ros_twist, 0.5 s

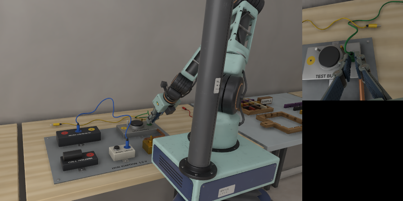R 490 -36 60, 63 9 -77, 17 -99 2, 11. Base. Camera -506 491 524, 84 -44 -31, -44 -89 6

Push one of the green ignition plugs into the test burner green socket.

twist: {linear: {x: -0.002, y: -0.001, z: -0.017}, angular: {x: 0.00, y: 0.02, z: -0.01}}
gripper: {position: 0.000}
cmd_vel: {linear: {x: 0.000, y: 0.000}, angular: {z: 0.000}}
